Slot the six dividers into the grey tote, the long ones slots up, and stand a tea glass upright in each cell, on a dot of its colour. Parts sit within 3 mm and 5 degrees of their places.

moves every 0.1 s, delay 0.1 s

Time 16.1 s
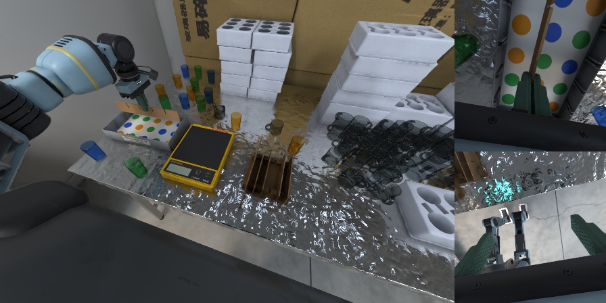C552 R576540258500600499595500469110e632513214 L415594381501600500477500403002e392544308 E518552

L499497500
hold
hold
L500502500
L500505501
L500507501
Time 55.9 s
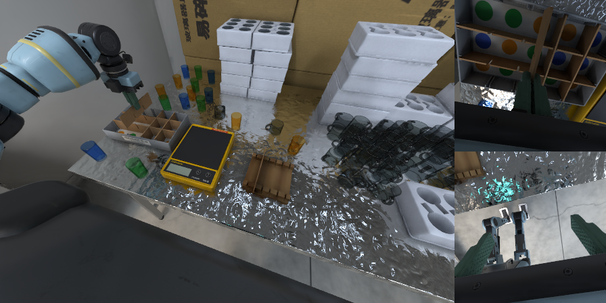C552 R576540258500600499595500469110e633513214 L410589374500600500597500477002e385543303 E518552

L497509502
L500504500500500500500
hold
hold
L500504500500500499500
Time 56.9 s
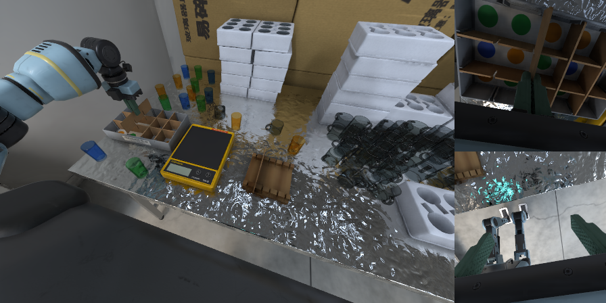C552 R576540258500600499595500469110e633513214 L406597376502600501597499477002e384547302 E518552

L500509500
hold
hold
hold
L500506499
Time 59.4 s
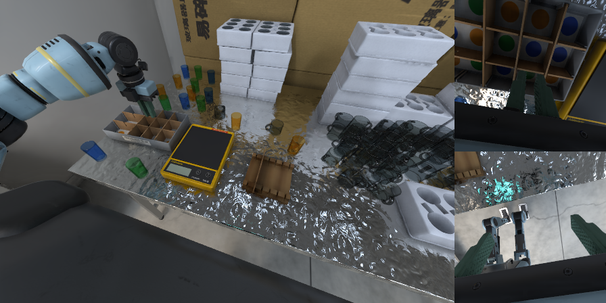C552 R576540258500600499595500469110e633513214 L431591364501600501597500475014e385545303 E518552

L548499477499501500500e514501510
L548500477e517503511
L549500477500502500500e518502511
L548500477e521502512
L547500478e525503513
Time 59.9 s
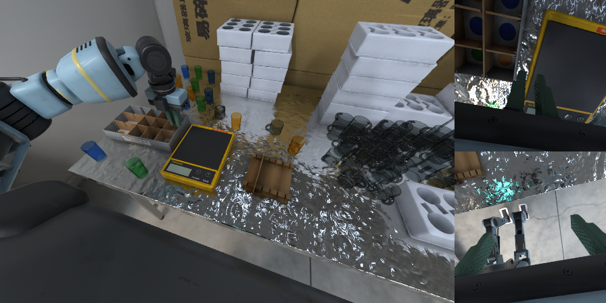C552 R576540258500600499595500469110e633513214 L456591353500600501596500473014e393545308 E518552

L548500478500501499500e527501513
L548500477500502500500
L548500477
L548499478500501500500
L547500478500502499500
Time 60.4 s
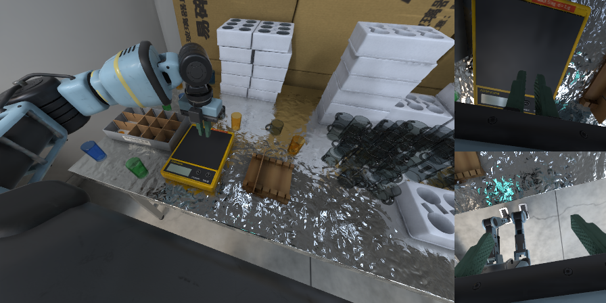C552 R576540258500600499595500469110e633513214 L482591340500600501596500471014e409547315 E518552

L548500477e539500508
L548501477e541499506
L548501477500501500500e544499504
L547504477500502500500
L546506478
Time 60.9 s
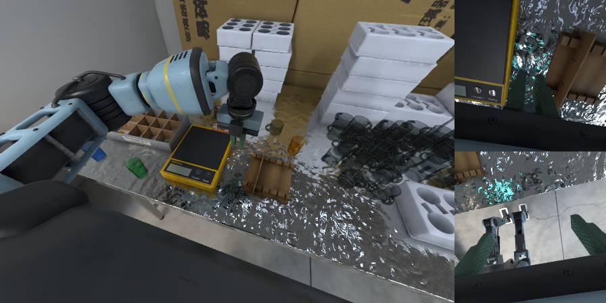C552 R576540258500600499595500469110e633513214 L512591327500600500595500468014e437547319 E518552

L540509481
L531511485500501500500
L518512491
L508510496
L503506499
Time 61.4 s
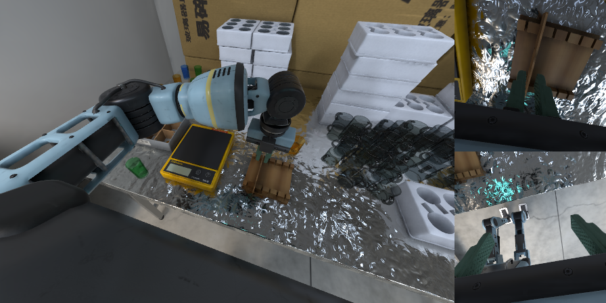C552 R576540258500600499595500469110e632513214 L526596320499600500594501467014e450550318 E518552

hold
hold
L499508499500501499500
L499516499
L499519500e498507499
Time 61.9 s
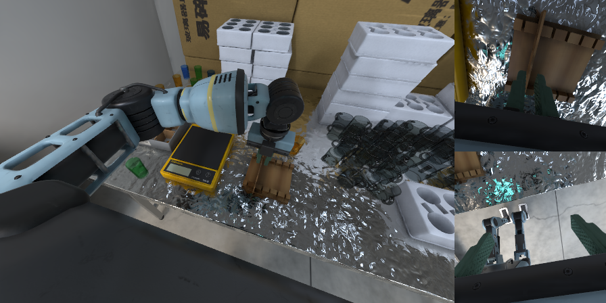C552 R576540258500600499595500469110e633513214 L526600320500600500594500466014e451552318 E518552

L500517500e499505499
L500514500
L500511500
L500506500
hold
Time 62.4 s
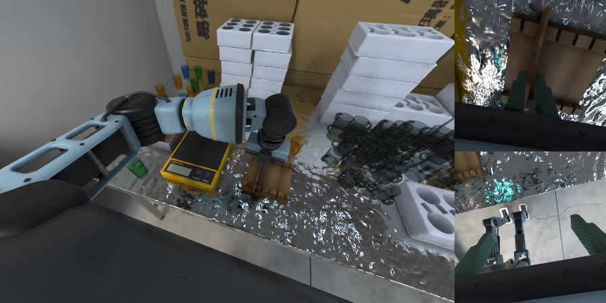C552 R576540258500600499595500469110e633513214 L526608320500600500594500466014e450555317 E518552

hold
L500500500499500500486
hold
L500500500500500500500
hold
L500494500
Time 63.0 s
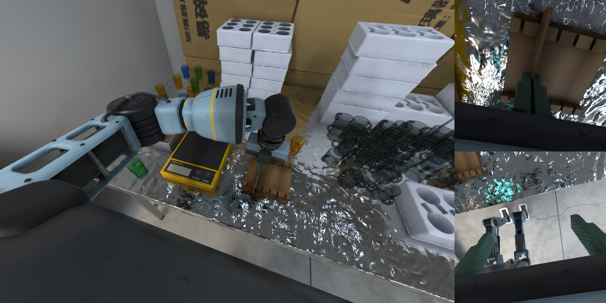C552 R576540258500600499595500469110e633513214 L526608320501600500594499466002e450556317 E518552

L500483500
L499471501
L496460502
L487458506
L472466513500499501500e476480506
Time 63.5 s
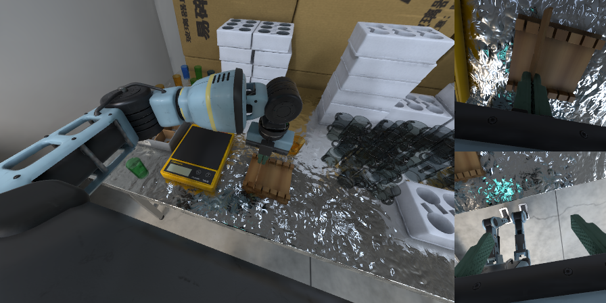C552 R576540258500600499595500469110e633513214 L525593320501600500594499466002e448548318 E518552

L460478518e463486505
L454488521500498500500e459493503
L453493522
L453497521499499500500
L453499522499499501500
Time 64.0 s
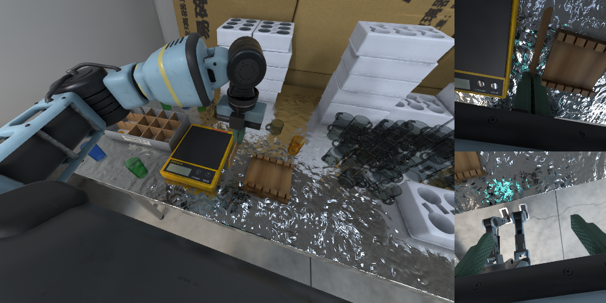C552 R576540258500600499595500469110e633513214 L502583330501600500595499468002e425544319 E518552

L452501522500499501500
L452500522500499500500
L452500522500498500500e463498489
L453501521e466496488
L453501522500499501500e468497487
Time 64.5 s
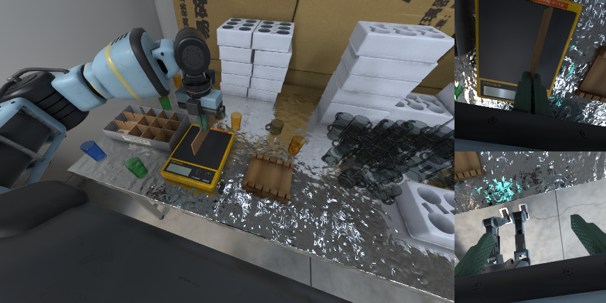C552 R576540258500600499595500469110e633513214 L475584342501600500596499471002e404544314 E518552

L453501522e471498487
L453500522500499500500
L453500521500498500500
L452500521
L453500522500499501500
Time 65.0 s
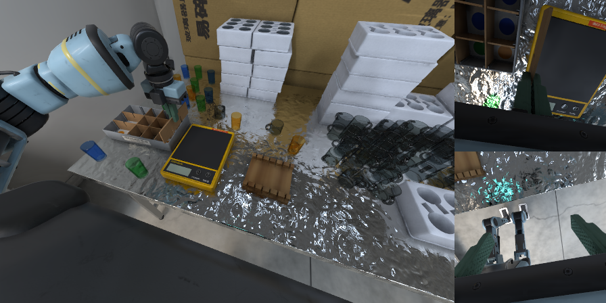C552 R576540258500600499595500469110e633513214 L448584354501600500596499473002e389544306 E518552

L453500522500498501500
L452500522
L452501522500499500500e489495492
L453501522500499500500
L453501522
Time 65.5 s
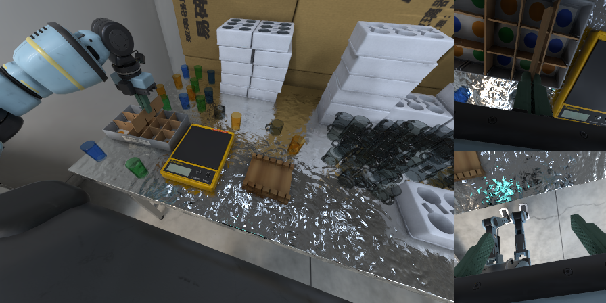C552 R576540258500600499595500469110e633513214 L422584366501600499597499475002e383542302 E518552

L454503521500499500500
L454506522501498500500
L459511520
L467515515
L478516510500500501500
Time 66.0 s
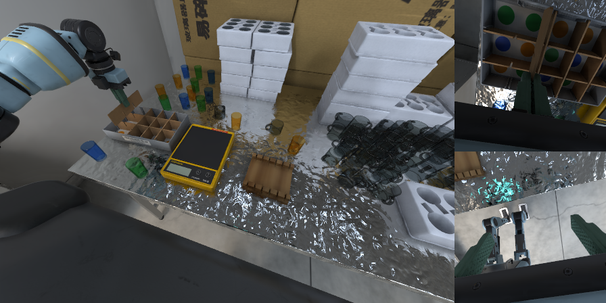C552 R576540258500600499595500469110e633513214 L399587376501600500597499477002e384543302 E518552

L489514506
L497509503
hold
hold
hold
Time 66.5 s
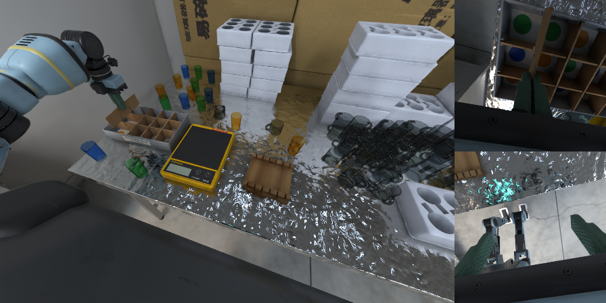C552 R576540258500600499595500469110e633513214 L392593379500600500597500477002e385545303 E518552

L501504499
L501508499501500499500
L500509499
L500507500
L500509500e499500498
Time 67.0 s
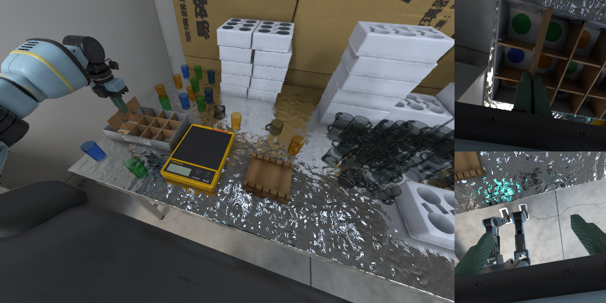C552 R576540258500600499595500469110e633513214 L392596379501600501597499477002e384546302 E518552

L500512500
L500508500
hold
hold
L500506500
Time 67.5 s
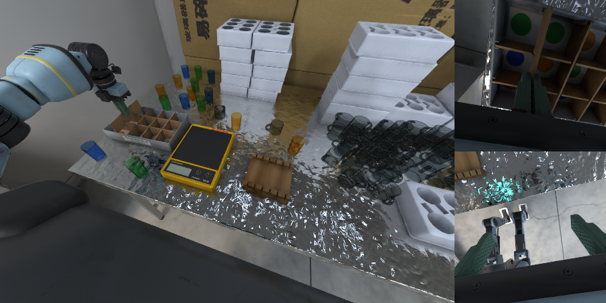C552 R576540258500600499595500469110e633513214 L392600379501600501597499477002e384547302 E518552

L500513500
L500516500
L500515500
L501513500
L501509499
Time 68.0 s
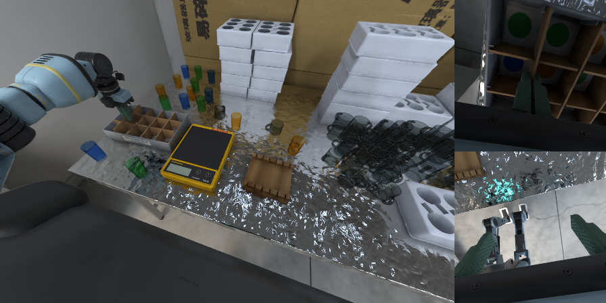C552 R576540258500600499595500469110e633513214 L392607379501600501597499477002e385550302 E518552

L500507499
L500504500500500500512
L500503500500500500500
hold
hold
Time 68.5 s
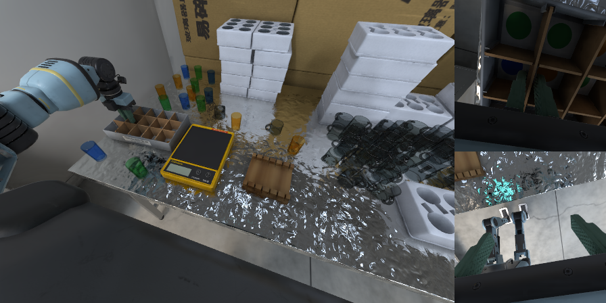C552 R576540258500600499595500469110e633513214 L392609379501600501597499477014e385550302 E518552

L500498500
L500489500
L501478500
L509469497
L520465492500500500540
